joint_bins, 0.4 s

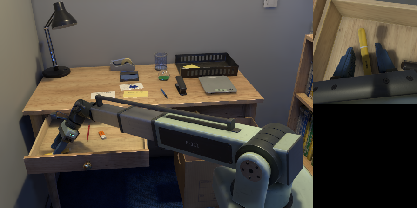R joints 47 79 158 158 -140 68 -80, 728 -535 683, 60 24 -77, 37 -93 0, 44. Camera 379 621 1479, -7 -89 -46, -100 9 -1

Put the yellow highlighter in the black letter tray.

127 127 129 129 128 127 128 10
